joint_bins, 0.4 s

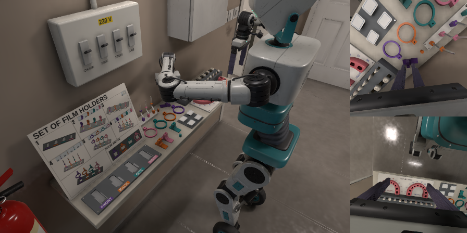R joints 99 57 -76 137 -71 100 -97, 289 -200 223, 0 0 -100, 0 100 0, 128. L joints 78 22 -84 77 76 -81 18, 559 83 60, 11 -8 -99, 60 80 0, 20. Torso joints 381. Base. Camera -111 930 795, 45 -63 -63, -81 -59 2

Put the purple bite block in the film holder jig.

128 128 128 128 128 128 128 255 121 126 126 124 123 135 125 40 128 128 128 128
